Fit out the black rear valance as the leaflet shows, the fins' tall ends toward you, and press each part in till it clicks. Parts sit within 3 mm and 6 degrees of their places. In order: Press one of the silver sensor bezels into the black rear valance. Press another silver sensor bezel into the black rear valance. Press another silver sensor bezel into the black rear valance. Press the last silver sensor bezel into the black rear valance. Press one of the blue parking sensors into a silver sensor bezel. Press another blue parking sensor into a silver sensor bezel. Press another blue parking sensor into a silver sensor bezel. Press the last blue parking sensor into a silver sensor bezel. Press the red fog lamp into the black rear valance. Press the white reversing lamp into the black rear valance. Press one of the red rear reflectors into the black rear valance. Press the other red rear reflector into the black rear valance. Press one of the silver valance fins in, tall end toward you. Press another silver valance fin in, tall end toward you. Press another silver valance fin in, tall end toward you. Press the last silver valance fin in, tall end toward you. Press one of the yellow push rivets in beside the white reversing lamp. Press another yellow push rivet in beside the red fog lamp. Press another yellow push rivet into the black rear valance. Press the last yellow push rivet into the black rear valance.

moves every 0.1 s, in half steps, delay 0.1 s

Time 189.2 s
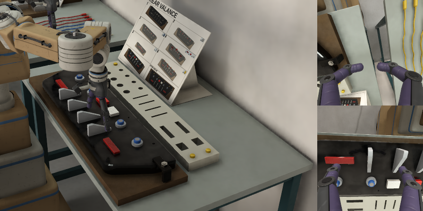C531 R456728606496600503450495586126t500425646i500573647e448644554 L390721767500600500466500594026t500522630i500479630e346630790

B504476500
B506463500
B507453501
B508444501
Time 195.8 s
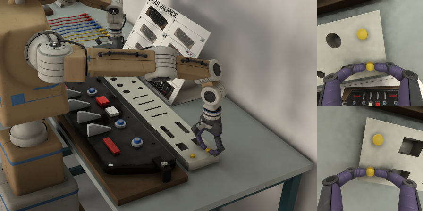C531 R550754594500600500436500577015t500484630i500516630e504660570 L460754750500600500466500594015t500516630i500485630e417660722

Rt500500499i500496498 Lt500500499i500503498
R495500496t500502498i500494497 Lt500497498i500506497
R495494496t500504498 L495492496i500506497
R495484496t500505499i500494498 L495484496t500495499i500507498
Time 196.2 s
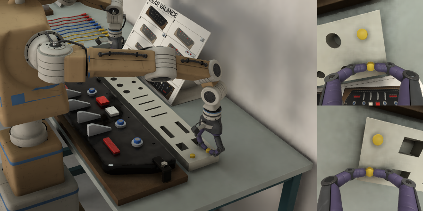C531 R550754594500600500436500577013t500484629i500513629e504660570 L460754750500600500466500594013t500516629i500487629e416660722

R495474496i500494498 L495472496
R493464498i500493497 L495464496t500495498i500507497
R480454503t500505498i500492497 L493454483i500508496
R462442513 L493444463
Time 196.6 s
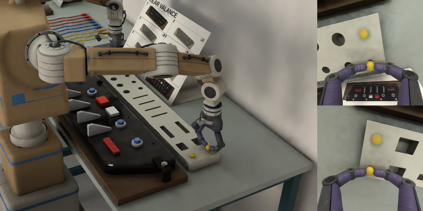C531 R550749594501600500436501577012t500485630i500514630e505656568 L460749749500600500466500594012t500515629i500486630e415656724

R439446528 L491446434
R416464542500500503500 L491464407498500501500
R402482550 L492482394
R398492553 L492492389
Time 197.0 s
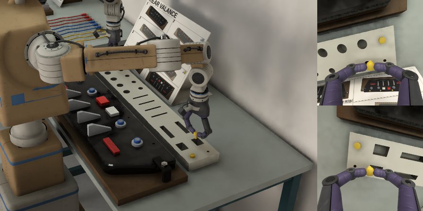C531 R534740602500600500436501577012t500485630i500514631e507648561 L459740732500600500466500594012t500515629i500486630e409648729

R396498554501500502500 L493496386
R398498553e495498531 L493498386e523502481
R398498553e492496540 L493498386497500500500e531490475
R398498553e490500550 L494498388e535490467
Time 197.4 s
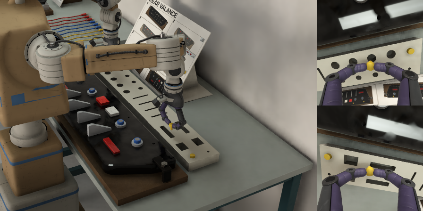C531 R513740614501600500436500577012t500485630i500514631e506647566 L458740709500600500466500594012t500515629i500486630e413647726

R400498554 L492498392
R399498555501500502500e480494564 L494498388
R399498552e477492567 L494498390e545498450
R408500548501500502500e475500563 L492500399e543492444
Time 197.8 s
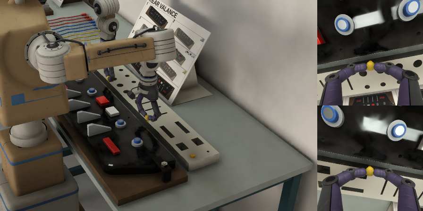C531 R495740624500600500436500577012t500485630i500514631e503647575 L458740689501600500466500594012t500515629i500486630e419647721

R424502539 L494504418498500501500e536500454
R444506529 L496504438e525508464
R466506518 L498504464497500500500e513510483
R485502506501500502500 L498502484
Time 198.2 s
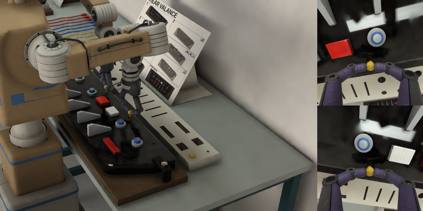C531 R481741631500600501436499577012t500485630i500514631e498647586 L457741673500600499465501594012t500515629i500486630e426647711

R496496501
hold
hold
R499498498i500491495
hold
